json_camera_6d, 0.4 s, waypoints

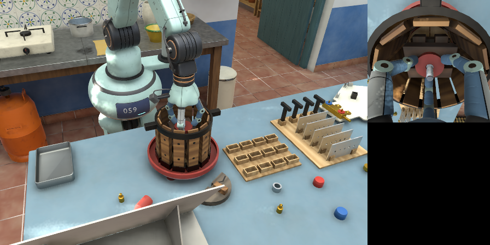R 0 7 906, 0 81 59, 16 -58 80, 48, tips 0 -30 146, 29 17 146, -28 16 146. Base. Camera 687, 1 -81 -59
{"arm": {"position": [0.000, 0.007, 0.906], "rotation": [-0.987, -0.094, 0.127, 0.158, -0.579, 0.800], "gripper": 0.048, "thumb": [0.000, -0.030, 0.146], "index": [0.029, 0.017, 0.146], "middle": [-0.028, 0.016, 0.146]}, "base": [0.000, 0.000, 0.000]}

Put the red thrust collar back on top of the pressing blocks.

{"arm": {"position": [0.000, 0.007, 0.905], "rotation": [-0.987, -0.093, 0.128, 0.158, -0.578, 0.801], "gripper": 0.059, "thumb": [0.000, -0.036, 0.146], "index": [0.034, 0.020, 0.146], "middle": [-0.032, 0.019, 0.146]}, "base": [0.000, 0.000, 0.000]}
